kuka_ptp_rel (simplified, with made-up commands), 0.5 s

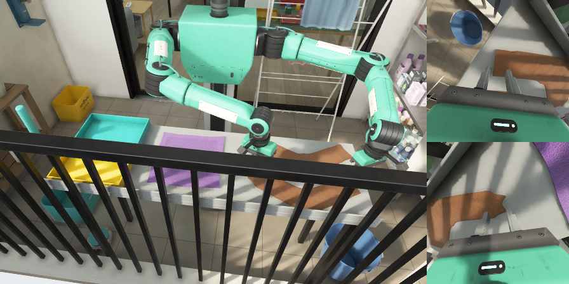R joints 95 -9 -100 66 -82 77 -78, 594 197 61, 4 7 -100, -47 -88 -8, 38. L joints 86 70 -89 82 -88 85 -142, 602 550 57, 3 -7 -100, 45 -89 7, 35. Torso joints 583. Base. Camera 1257 91 829, -71 -6 -71, -10 100 1

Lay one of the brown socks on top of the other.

R: PTP_REL {A1 -1.00, A2 0.73, A3 -0.47, A4 0.95, A5 -0.80, A6 -1.41, A7 0.31}
L: PTP_REL {A1 -1.16, A2 -0.31, A3 -0.23, A4 -0.01, A5 -0.24, A6 -1.35, A7 0.24}
